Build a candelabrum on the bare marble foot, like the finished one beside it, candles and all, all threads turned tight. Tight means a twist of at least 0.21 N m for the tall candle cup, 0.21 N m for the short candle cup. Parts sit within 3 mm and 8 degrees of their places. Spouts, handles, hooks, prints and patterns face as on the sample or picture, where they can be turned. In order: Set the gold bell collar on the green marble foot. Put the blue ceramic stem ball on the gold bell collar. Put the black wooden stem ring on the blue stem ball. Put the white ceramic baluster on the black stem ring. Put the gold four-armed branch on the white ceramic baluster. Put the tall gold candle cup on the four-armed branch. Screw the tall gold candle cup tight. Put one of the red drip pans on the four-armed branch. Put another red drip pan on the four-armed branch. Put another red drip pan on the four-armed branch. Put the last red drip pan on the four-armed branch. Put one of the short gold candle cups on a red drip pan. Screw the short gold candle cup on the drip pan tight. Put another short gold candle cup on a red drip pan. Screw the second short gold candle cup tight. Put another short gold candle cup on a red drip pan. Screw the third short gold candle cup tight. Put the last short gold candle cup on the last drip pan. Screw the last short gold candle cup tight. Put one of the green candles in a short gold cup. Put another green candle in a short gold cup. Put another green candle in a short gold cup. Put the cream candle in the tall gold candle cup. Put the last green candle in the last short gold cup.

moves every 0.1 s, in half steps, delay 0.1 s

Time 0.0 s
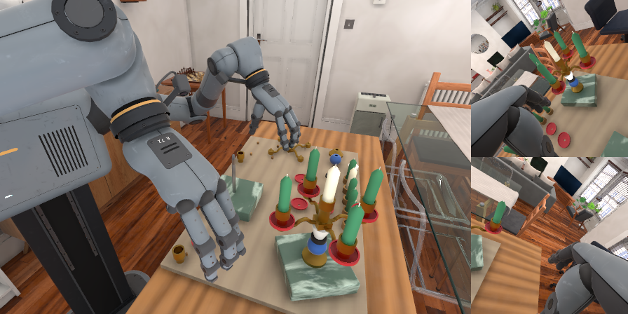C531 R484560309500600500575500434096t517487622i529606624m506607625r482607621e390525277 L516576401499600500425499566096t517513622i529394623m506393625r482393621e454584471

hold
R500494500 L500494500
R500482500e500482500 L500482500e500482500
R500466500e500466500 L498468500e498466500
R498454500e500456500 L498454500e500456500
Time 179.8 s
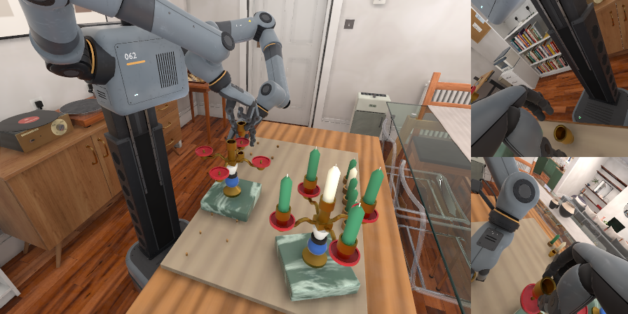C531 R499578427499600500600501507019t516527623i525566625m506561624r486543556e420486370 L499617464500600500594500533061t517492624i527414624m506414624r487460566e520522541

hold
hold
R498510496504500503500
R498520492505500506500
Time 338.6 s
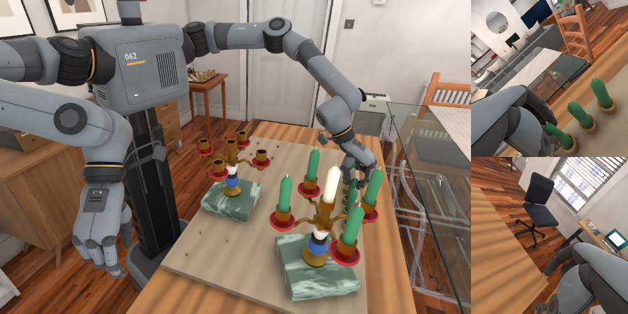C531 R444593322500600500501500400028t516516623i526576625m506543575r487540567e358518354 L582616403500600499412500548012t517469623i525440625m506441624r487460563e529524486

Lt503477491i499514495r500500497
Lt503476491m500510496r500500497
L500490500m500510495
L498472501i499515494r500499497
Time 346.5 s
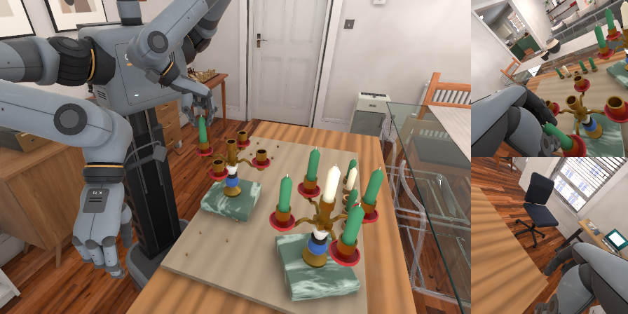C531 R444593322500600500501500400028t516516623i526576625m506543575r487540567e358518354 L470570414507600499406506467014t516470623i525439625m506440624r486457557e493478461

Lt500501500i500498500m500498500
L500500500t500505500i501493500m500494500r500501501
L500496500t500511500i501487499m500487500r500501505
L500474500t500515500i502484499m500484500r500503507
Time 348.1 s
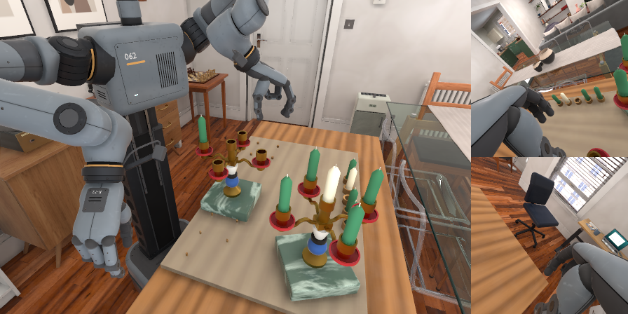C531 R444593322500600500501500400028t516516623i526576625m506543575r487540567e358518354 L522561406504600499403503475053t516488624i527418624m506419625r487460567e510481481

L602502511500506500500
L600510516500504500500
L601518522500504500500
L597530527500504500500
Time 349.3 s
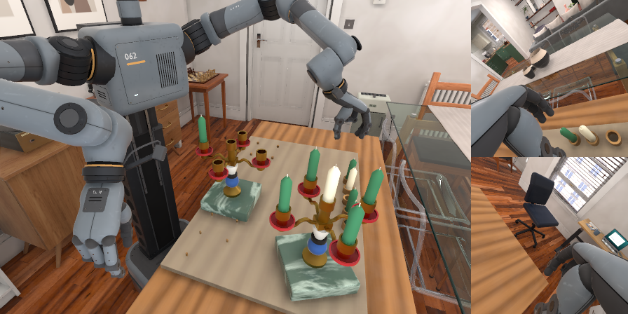C531 R444593322500600500501500400028t516516623i526576625m506543575r487540567e358518354 L581587424501600500401501485053t516488624i527418624m506419625r487460567e525499496

L559562528500504500500
L539554518
L518542509
L503522501
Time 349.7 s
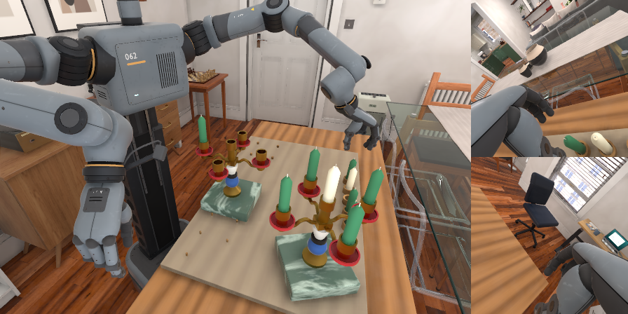C531 R444593322500600500501500400028t516516623i526576625m506543575r487540567e358518354 L592600430500600500401500488053t516488624i527418624m506419625r487460567e528508495

L497508499
hold
hold
L499524498t501497500i500503501m500503500
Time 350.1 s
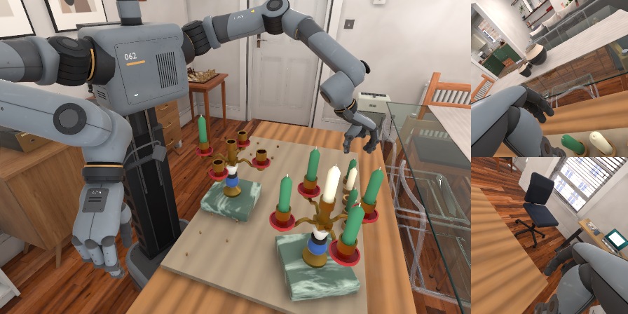C531 R444593322500600500501500400028t516516623i526576625m506543575r487540567e358518354 L592602430500600500401500488053t516488624i527418624m506419625r487460567e528510494

L499550498t501492500i499509501m500509500
L499558498t500488499i499512500m500513499
L499552498t500489500i499512500m500513500
L498536501t500489500i499513500m500513500
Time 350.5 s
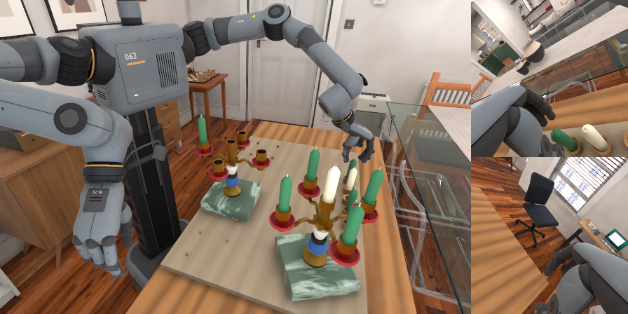C531 R444593322500600500501500400028t516516623i526576625m506543575r487540567e358518354 L591612429500600500401500488035t517480624i526428625m506429625r487460567e529514492

L498518501t500490500i499512500m500511500
L500504500t500490500i499507500m500506500
Lt500497499i500504499m500503499
Lt502484494i499510496m500507496r500500498
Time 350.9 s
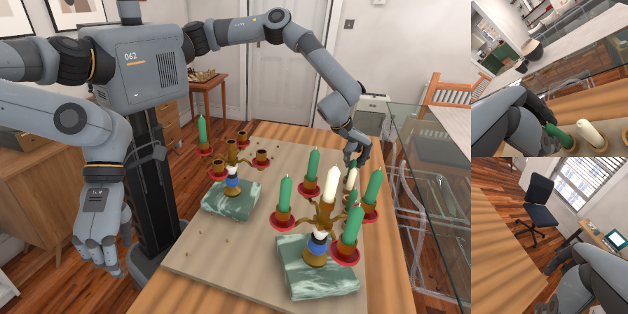C531 R444593322500600500501500400028t516516623i526576625m506543575r487540567e358518354 L591616430500600500401500487015t516470624i525438626m506440625r487460567e529517490

Lt504473488i499516493m500514492r500500497
Lt504472489i499516494m500513494
Lt504471488i499517494m500513494r500500497
Lt504469486i499518492m500514493r500500497
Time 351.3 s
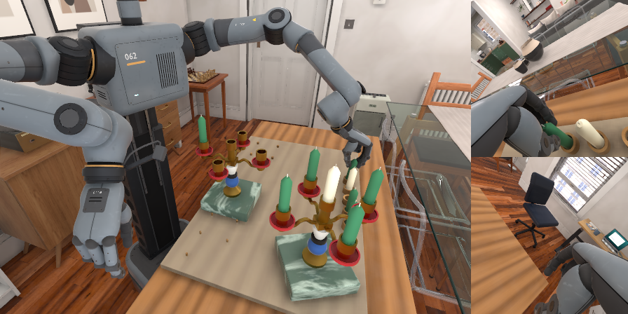C531 R444593322500600500501500400028t516516623i526576625m506543575r487540567e358518354 L591616429500600500401500487012t517469623i525439625m506442624r487460564e529517490

Lt504472488i499517493m500513493
L500496500t503480493i499513495m500509496r500500497
L500480500t502484495i499511496m500507497
L498462501t502485495r500499497
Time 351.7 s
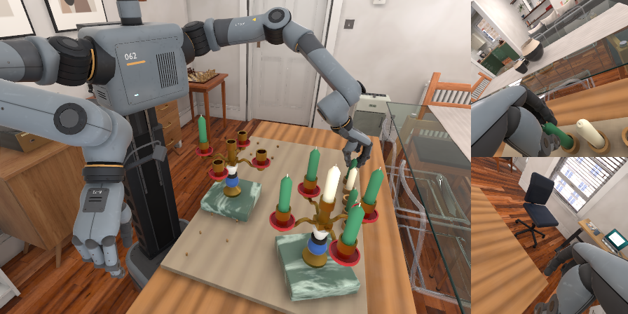C531 R444593322500600500501500400028t516516623i526576625m506543575r487540567e358518354 L591615430500600500401500487012t517468623i525439625m506442624r487460560e529517490

L489448501t502485495i499510496m500506497
L473444500500502500500t502486496i499510497r500499498
L443444498t502485495r500499498e489446523
L416446498t503483494i499511496m500507497
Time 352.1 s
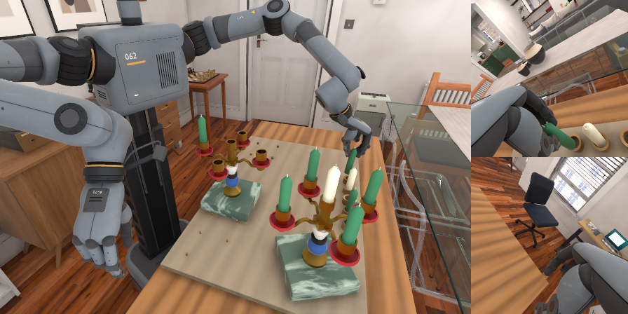C531 R444593322500600500501500400028t516516623i526576625m506543575r487540567e358518354 L587604429501600500401501488012t517469623i525439625m506442624r487459558e528510494

L402448498t503481494i499512496m500508497r500499499
L399450500501502502500t503477492i499514495m500509496
L401450499t503473490i499515494m500511495r500499500
L402450498501502502500t504472489i499516494m500511494
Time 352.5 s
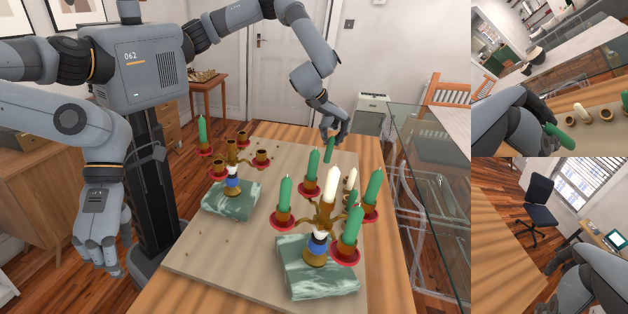C531 R444593322500600500501500400028t516516623i526576625m506543575r487540567e358518354 L566592429501600499401501489012t517469623i525440625m506442624r486458556e525499500

L402448496t504474489
L400448497t504475490i499515494m500511495e479462508
L400450497501502502500t503476491m500510495e478462505
L400450497
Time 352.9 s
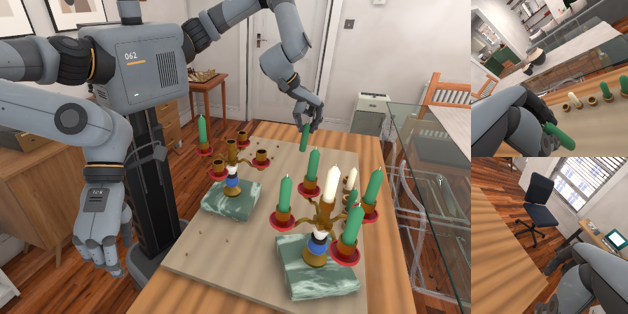C531 R444593322500600500501500400028t516516623i526576625m506543575r487540567e358518354 L545581428501600499400501490011t517468623i525439625m506442624r486457556e521490504

L400448497501502502500t503478492i499514495
L401448499t503479492m500509496
L402450498i499513495
L402450496501502502500t503480493
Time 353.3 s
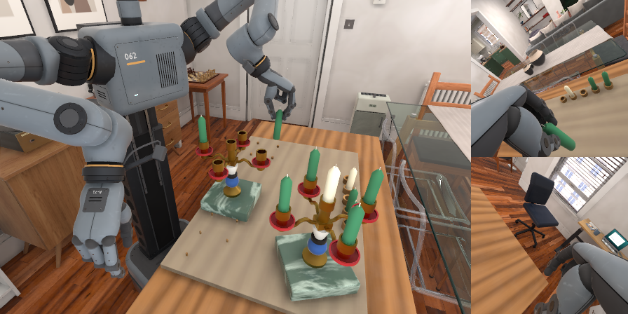C531 R444593322500600500501500400028t516516623i526576625m506543575r487540567e358518354 L523570428500600499400500492012t517469623i525439625m506442624r486457556e516483504

L400450497
L406454496e470466477
L427474497502502499500
L450494499
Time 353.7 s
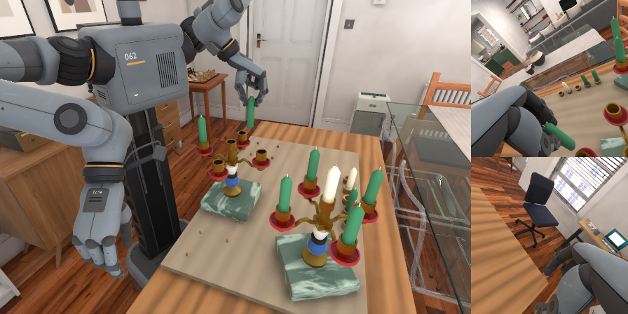C531 R444593322500600500501500400028t516516623i526576625m506543575r487540567e358518354 L503560427501600499400501493012t517469623i525440625m506442624r486457556e511477501

L477504498501500502500t502482494i499512496m500507497
hold
hold
L501498502t502485495i499510496m500506497
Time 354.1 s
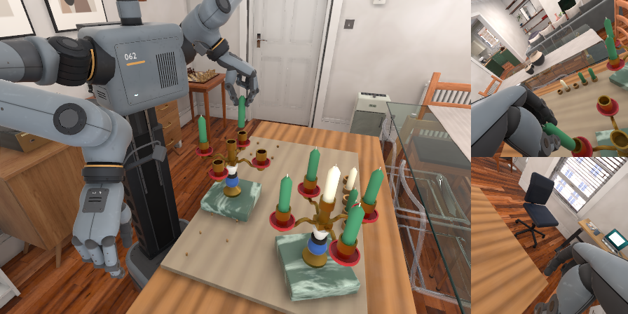C531 R444593322500600500501500400028t516516623i526576625m506543575r487540567e358518354 L499560427501600500400501493012t517469623i525439625m506442624r486457556e509475497

L498500501t502486495
L496512497499500494500
L495522496499500489500t502484495i499511496
L496518497t503480494i499512496m500507497
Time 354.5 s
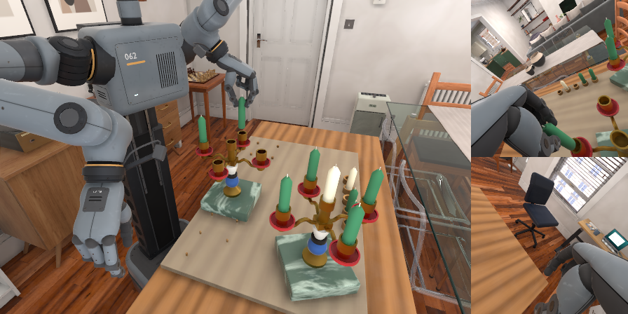C531 R444593322500600500501500400028t516516623i526576625m506543575r487540567e358518354 L498562427503600500400503493012t517470623i525440624m506442624r486457556e509475496

Lt503478493m500508497
L501500502499500498500i499513495m500508496
Lt503480493
hold
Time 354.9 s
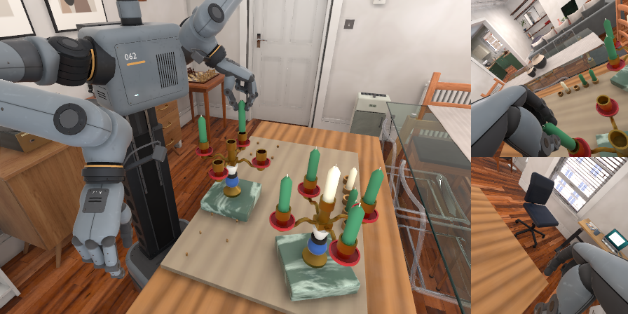C531 R444593322500600500501500400028t516516623i526576625m506543575r487540567e358518354 L498563426506600499400506493012t517469623i525439625m506442624r486457556e508475493

Lt502482494i499512496m500507497
L499504498
L497506499
L498508501
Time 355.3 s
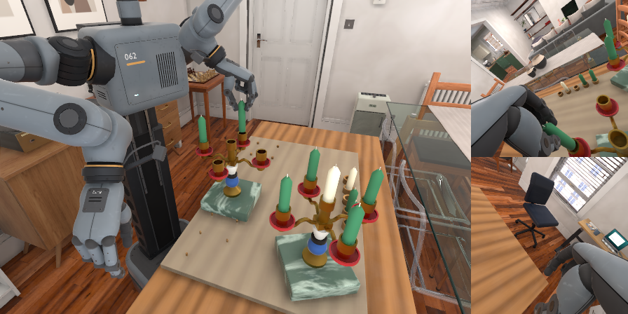C531 R444593322500600500501500400028t516516623i526576625m506543575r487540567e358518354 L498564426506600499400506493012t517469623i525439625m506442624r486457556e508475493

L502510504t502483495
L504510503
L501510502t502484495i499511496m500506497
L500510500
